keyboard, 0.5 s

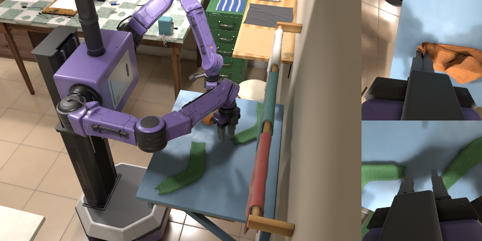R 147 983 930, 4 100 -6, -80 0 -60, 40. L 109 1069 1242, 0 100 -1, -9 -1 -100, 5. Base. Camera 1865, -2 70 72, 100 3 0

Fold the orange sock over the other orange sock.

L> a1 r1 s2 x5
